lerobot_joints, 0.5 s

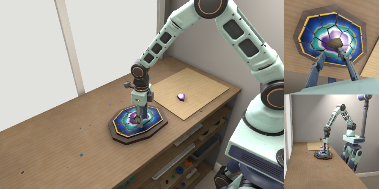R joints -15 40 2 106 -2 35 2, 491 133 49, -1 0 -100, 27 -96 0, 52. Torso joints 432. Base. Camera 41 708 754, 49 -63 -61, -79 -61 -1
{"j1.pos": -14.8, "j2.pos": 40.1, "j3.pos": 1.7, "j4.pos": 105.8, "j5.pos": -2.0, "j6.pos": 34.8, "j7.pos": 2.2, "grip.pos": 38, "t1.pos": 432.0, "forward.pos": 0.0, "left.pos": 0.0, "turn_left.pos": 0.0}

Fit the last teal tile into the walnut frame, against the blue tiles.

{"j1.pos": -14.7, "j2.pos": 40.1, "j3.pos": 1.7, "j4.pos": 105.9, "j5.pos": -1.9, "j6.pos": 34.7, "j7.pos": 2.1, "grip.pos": 49, "t1.pos": 432.0, "forward.pos": 0.0, "left.pos": 0.0, "turn_left.pos": 0.0}
